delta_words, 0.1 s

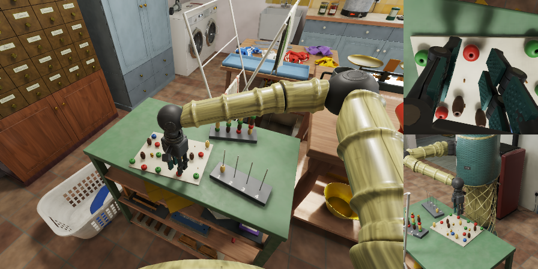R -93 600 474, 0 100 0, -84 0 55, 34. Base. Head 0 43. Camera 675, 0 68 74, 100 0 0

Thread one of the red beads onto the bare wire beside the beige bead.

R down 21 away 1 B500500500
